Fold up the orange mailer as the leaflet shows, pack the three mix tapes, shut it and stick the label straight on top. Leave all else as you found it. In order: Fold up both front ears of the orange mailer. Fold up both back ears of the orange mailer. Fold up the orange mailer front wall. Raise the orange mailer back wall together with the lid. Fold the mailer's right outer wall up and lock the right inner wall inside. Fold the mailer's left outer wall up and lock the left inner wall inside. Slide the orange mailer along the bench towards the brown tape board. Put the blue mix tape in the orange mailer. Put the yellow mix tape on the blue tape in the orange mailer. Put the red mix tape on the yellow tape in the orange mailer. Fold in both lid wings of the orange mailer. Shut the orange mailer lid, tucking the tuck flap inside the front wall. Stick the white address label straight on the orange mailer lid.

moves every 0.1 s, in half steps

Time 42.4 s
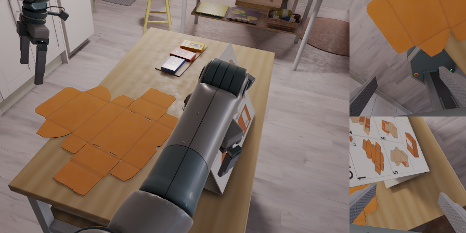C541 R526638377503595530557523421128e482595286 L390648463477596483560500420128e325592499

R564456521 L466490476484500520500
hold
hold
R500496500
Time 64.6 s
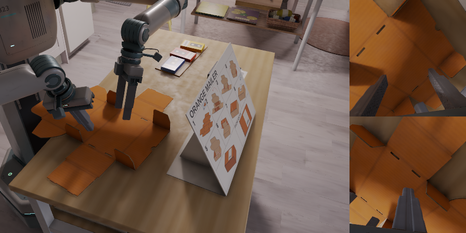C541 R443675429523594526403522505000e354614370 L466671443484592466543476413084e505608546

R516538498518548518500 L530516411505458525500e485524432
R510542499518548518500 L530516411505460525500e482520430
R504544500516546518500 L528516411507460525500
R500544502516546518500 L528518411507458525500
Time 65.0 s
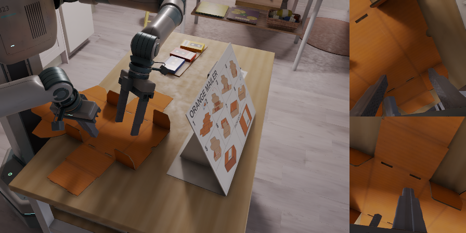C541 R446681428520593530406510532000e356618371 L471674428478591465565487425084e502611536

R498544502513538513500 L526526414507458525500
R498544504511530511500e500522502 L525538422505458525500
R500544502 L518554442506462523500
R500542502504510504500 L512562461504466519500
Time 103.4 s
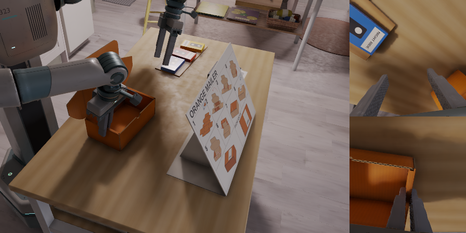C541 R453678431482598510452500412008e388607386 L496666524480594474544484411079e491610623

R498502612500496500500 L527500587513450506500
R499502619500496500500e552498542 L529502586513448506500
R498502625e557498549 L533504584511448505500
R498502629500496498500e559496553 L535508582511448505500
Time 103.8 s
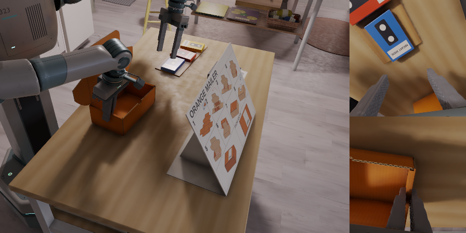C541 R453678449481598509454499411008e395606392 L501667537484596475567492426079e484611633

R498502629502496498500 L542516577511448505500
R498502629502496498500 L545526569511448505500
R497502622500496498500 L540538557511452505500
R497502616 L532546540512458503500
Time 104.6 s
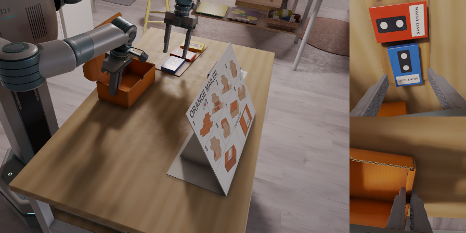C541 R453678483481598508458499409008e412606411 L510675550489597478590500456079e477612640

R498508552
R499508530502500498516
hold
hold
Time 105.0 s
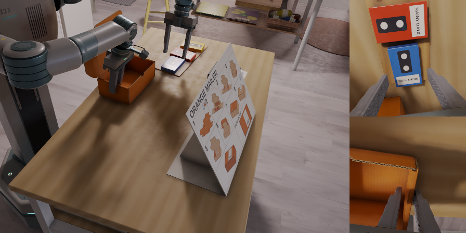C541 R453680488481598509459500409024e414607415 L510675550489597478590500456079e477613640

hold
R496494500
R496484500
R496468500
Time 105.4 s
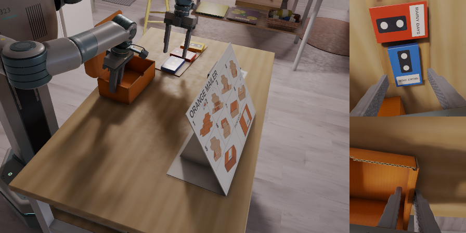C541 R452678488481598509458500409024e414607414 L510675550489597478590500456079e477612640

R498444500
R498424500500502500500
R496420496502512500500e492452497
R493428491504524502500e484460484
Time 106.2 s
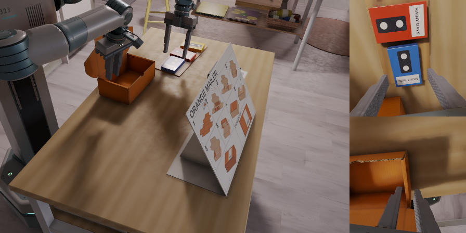C541 R452662485483597518435503424024e409597409 L510675550489597478590500456079e477612640

R492482479510552503500
R492484479510552503500
R492486477510552503500
R492486477510552503510
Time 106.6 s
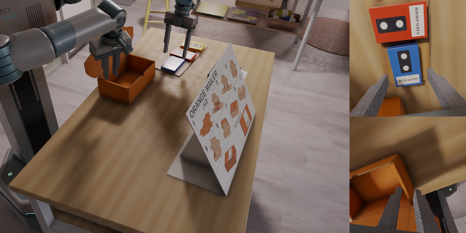C541 R451660482488596527416505446024e403596402 L510675550489597478590500456079e477612640

R492486477510552503500
R492486477510552503500
R493486475508552503500e456494461
R493488475508552503500e456492463
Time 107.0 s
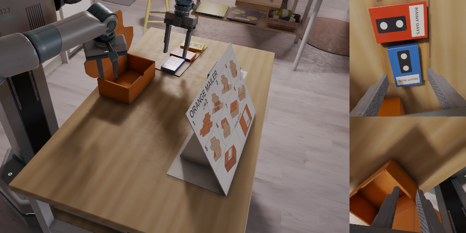C541 R450658478495594534404505472034e396596395 L510675550489597478590500456079e477612640

R493488475508552503500e454486465
R495486475510552503500
R495486473510552503500
R495486473510552503500
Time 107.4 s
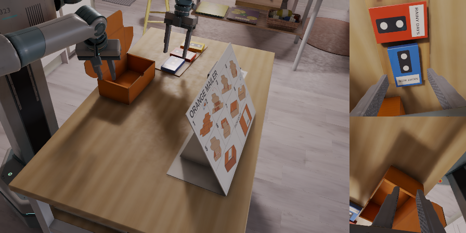C541 R450656474504592538400504501034e388594389 L510675550489597478590500456079e477613640

R493486473510552503500
R495486473510554503500
R495486473510552503500
R495486475508550503500
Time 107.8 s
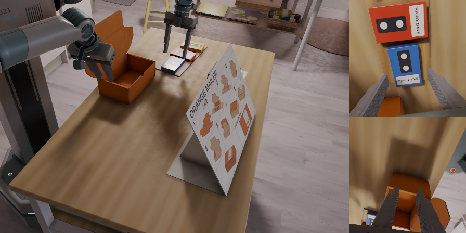C541 R450654470514590540405502530034e380592384 L510675550489597478590500456079e477613640

R496490481506536503500
R495494489
hold
hold
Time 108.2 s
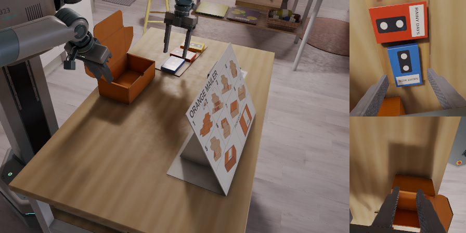C541 R449653468518590540409500541034e376591382 L510675550489597478590500456079e477613640

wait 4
R496496500 L494494499
R494496499
hold
hold
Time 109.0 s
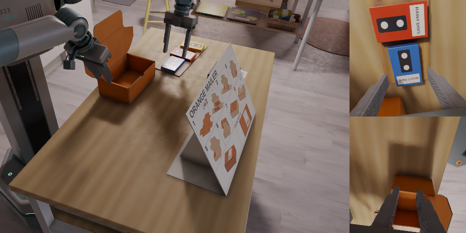C541 R449653468518590540409500541034e376591382 L509675550489597478590500456079e477613640

hold
hold
L496522500e502490498
L496546500
L494562499
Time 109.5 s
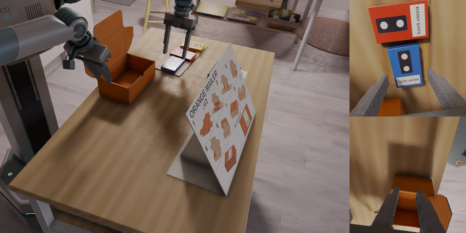C541 R449653468518590540409500541034e376590382 L509676550489597478590500456079e477612640

L496562500
L496552500
L496540500
L498524500
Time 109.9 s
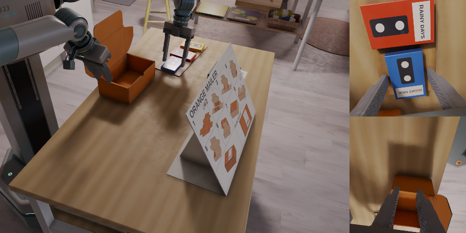C541 R449653468518590540409500541034e376590381 L509687550489597478590500456079e478612640

hold
hold
hold
hold
L496498500500500498470
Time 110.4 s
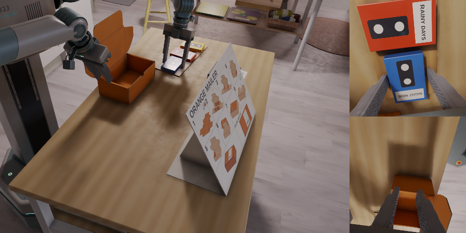C541 R449653468518590540409500541034e376590381 L509689550489597478590500456079e478613640

hold
hold
hold
L498486500
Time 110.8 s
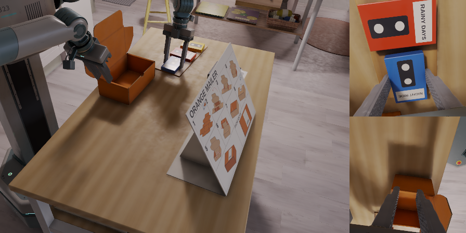C541 R449653468518590540409500541034e376590381 L509689550490597478590500456068e477613640

L498468500
L496446498500506500500
L494432497500518500500
L490426495500532500500
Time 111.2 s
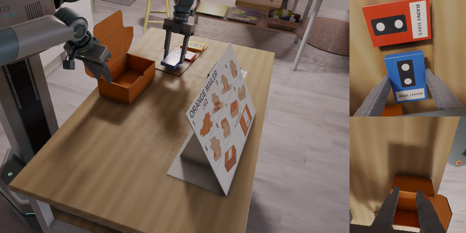C541 R449653468518590540409500541034e376590381 L509681550489597479588500452068e477612640

L489426493500542500500
L483432486500546500500
L478436479500548500500
L469448472502550500500
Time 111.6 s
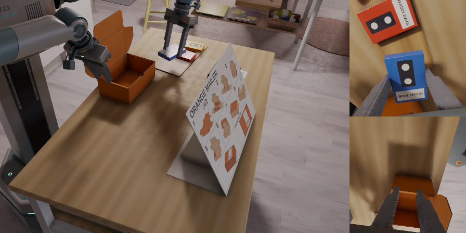C541 R449653468518590540409500541034e376590381 L507670548484597482573499432068e480611637

L460458463502552500500
L452470461502552500500
L448478458500550500500e534488451
L446484458500550502500
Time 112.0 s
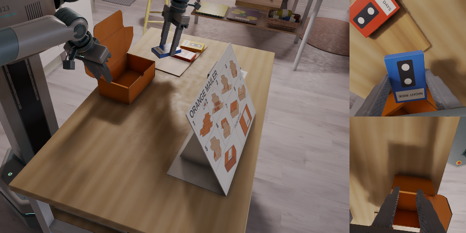C541 R449653468518590540409500541034e376590381 L501666542480597487554500416068e486609631

L444490458500550502500
L444492458500552502500
L444496458500550500500
L442496459500550500500
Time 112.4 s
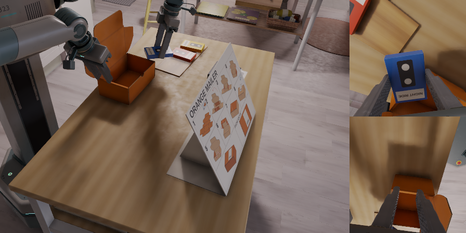C541 R449653468518590540409500541034e376590381 L491665535477597494525500403068e491608623

L442498459500550500500
L442498459500550502500
L444498460500550502500
L444498460500550500500e531494433
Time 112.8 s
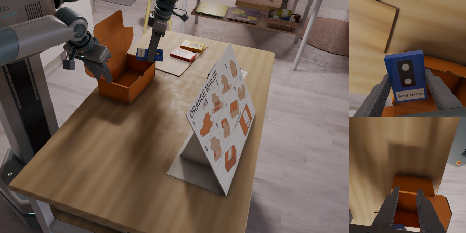C541 R449653468518590540409500541034e376590381 L484665529476597500501501400068e496608613

L446496460498550500500e528488429
L446496460498552500500e528492427
L446498460500552500500e529496423
L441498455500544500500e527498414
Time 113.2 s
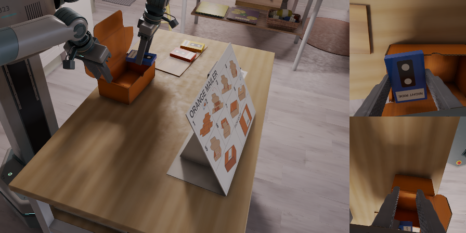C541 R449653468518590540409500541034e376590382 L475665522477597507470500405068e501606602

L433504448500532500500e526496412
L431506446500520500500
L435506449
L448504460
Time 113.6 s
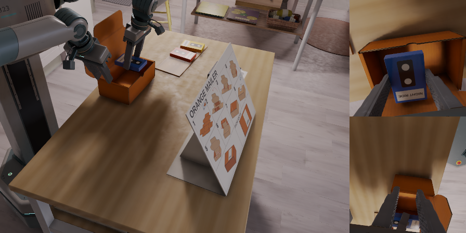C541 R449653468518590540409500541034e376590382 L465666514478597510459501409068e504606589

L466502476
hold
hold
hold
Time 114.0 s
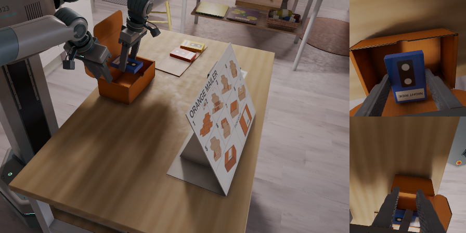C541 R449653468518590540409500541034e376590382 L462666511478597510459500409068e505606584

hold
hold
L498542500
L500584500
L500610502e500560500
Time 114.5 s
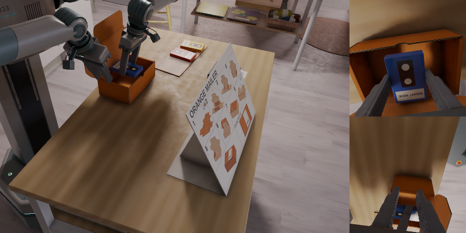C541 R449653468518590540409500541034e376590382 L462672511478597510459500409068e505609584

L500604502e500552502
L498584502
L496562502
L496536500
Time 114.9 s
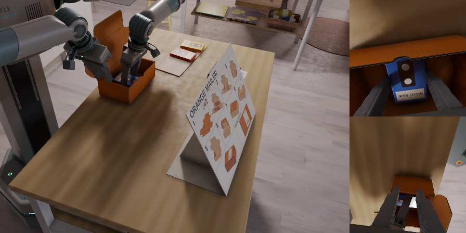C541 R449653468518590540409500541034e376590382 L462687512478597510459500409068e505616585

hold
L498506500
hold
hold
hold
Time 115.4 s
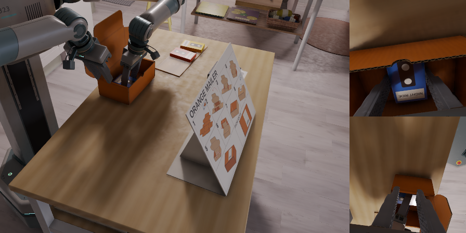C541 R449653468518590540409500541034e376590382 L462689512478597510459500409068e505618585

L498498500500500500512
hold
hold
hold
L498490500
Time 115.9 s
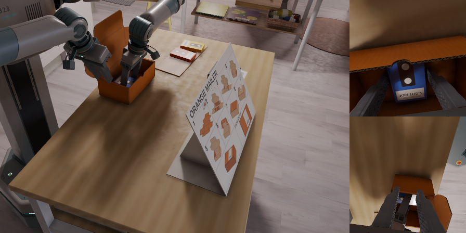C541 R449653468518590540409500541034e376590382 L462689512478597510459500409080e505618585

L498452500
L500410502
L507378511
L519374526e494438534
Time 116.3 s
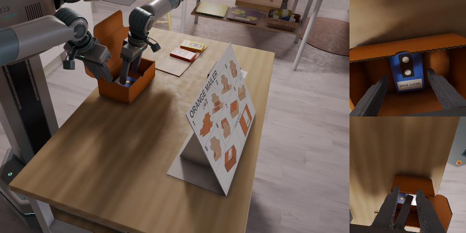C541 R449653468518590540409500541034e376590382 L463679512478597510459500409080e505613585

L542404553e485450565
L568440580
L584472598500498500500
L593488607500496500500
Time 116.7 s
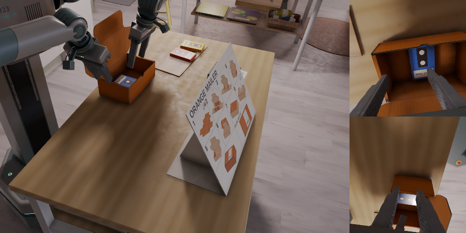C541 R449653468518590540409500541034e376590382 L470667520478597510459500409080e502607599

L595496609
L597498609502496500500e452504607
L594500611
L594500611502496498500
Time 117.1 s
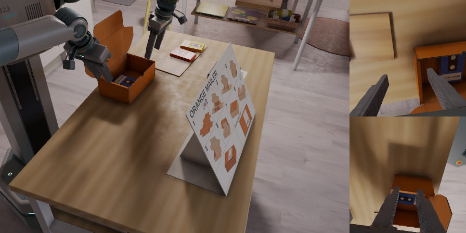C541 R449653468518590540409500541034e376590382 L487666539477597509461499408080e494608618

L592502611
L592504613502496498500
L592506613502496498500
L592506613502496498500e462502552
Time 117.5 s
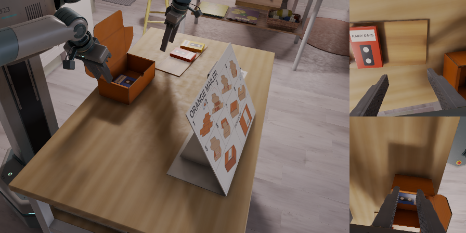C541 R449653468518590540409500541034e376590382 L502667557477597508463499407080e486610630

L592506613e467498545
L592506615500496498500
L590508613
L590512611502496498500
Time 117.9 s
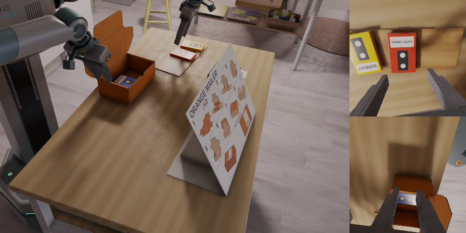C541 R449653468518590540409500541034e376590381 L515668573476597508465499406080e480610637

L583518602502496498500
L574524593
L560528575
L548530560502498496500
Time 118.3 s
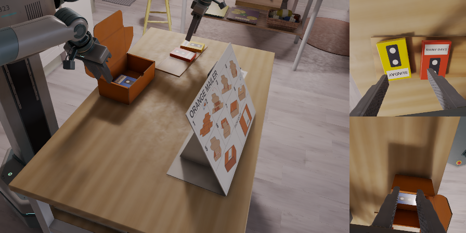C541 R449653468518590540409500541034e376590381 L530672591476597507467499406080e479611639

L530522536
hold
hold
hold
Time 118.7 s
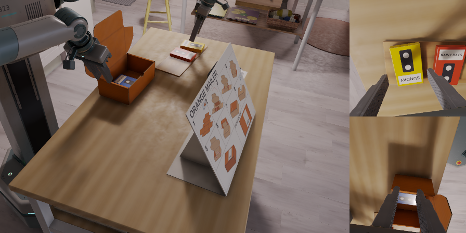C541 R449653468518590540409500541034e376590381 L534675595477597508468500405080e479611639

hold
L496522498
L494546495
L494562495
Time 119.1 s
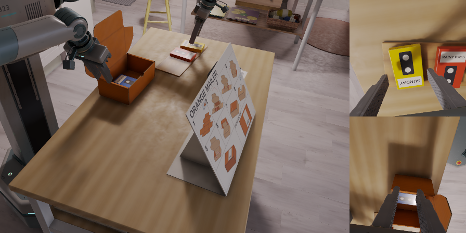C541 R449653468518590540409500541034e376590381 L533679595477597508468500405080e479611639

L496560496
L496550498
L496540500
L496524500
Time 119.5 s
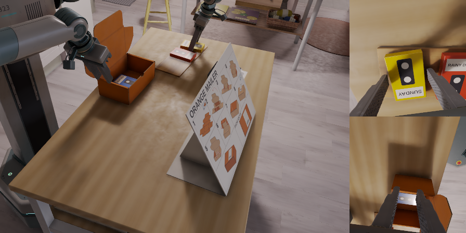C541 R449653468518590540409500541034e376590381 L533688595477597508468500405080e479613638

hold
hold
hold
L498500500500500500470
hold
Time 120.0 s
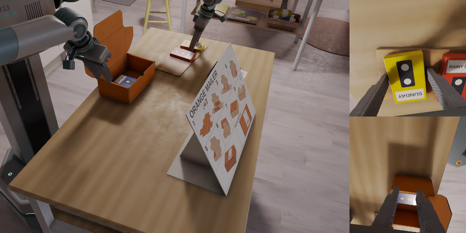C541 R449653468518590540409500541034e376590381 L533689594477597508468500405068e479613638

hold
hold
L498496500
L498478500
L496456500
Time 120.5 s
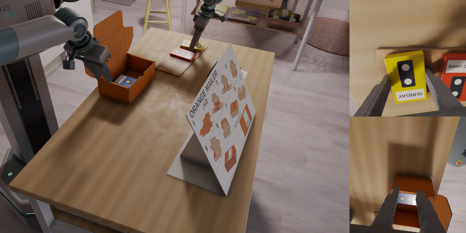C541 R449653468518590540409500541034e376590381 L533688594477597508468500405068e479613638

L489424491
L476406477500502500500
L455410451
L434428424500504500500
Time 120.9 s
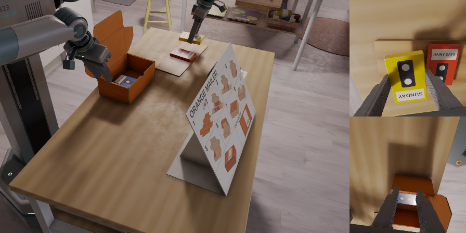C541 R449653468518590540409500541034e376590381 L529675590478597508467500406068e479611639

L418450404
L409464393500504502500
Re504502502 L405474391500504502500e523492472
L404478389
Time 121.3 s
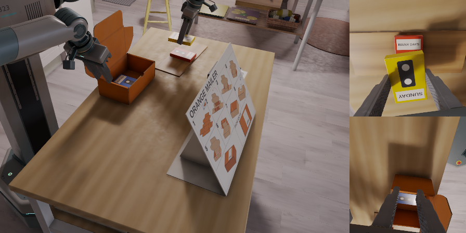C541 R449653468518590540409500541034e376590381 L516669574478597509465501406068e481611637

L402478389498504502500
L402480387498504502500
L400482386498504502500
L400486386500504502500
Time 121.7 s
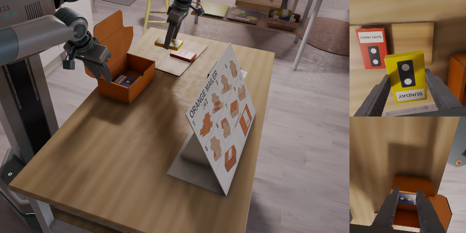C541 R449653468518590540409500541034e376590381 L502666556479597509463501407068e486609630

L400490388500504502500e548490425
L398492388500504502500e552488413
L397496390498504502500e551490405
L397496390498504502500e550488397
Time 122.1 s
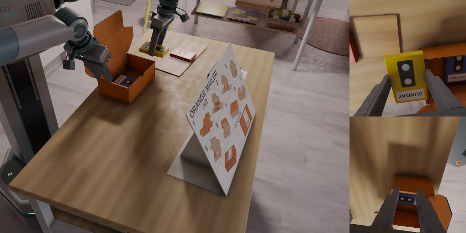C541 R449653468518590540409500541034e376590381 L486665538479597510461501408068e494608618

L397498392498504502500
L399498392
L404500399500502502500
L412504408
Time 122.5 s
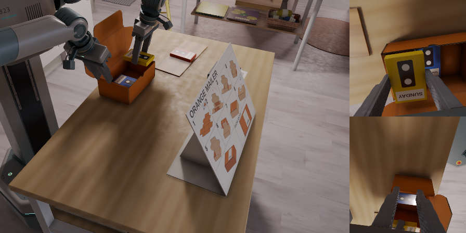C541 R449653468518590540409500541034e376590382 L471665521479597510459501409068e501606600

L426506423
L440506439
L460504461
L478502479
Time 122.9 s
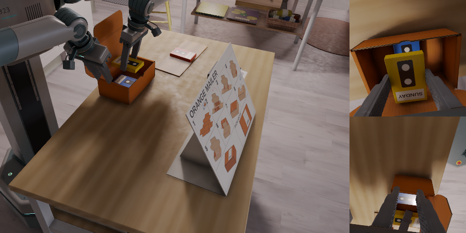C541 R449653468518590540409500541034e376590382 L463666513478597510459501409068e505606586

hold
hold
hold
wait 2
L498532502
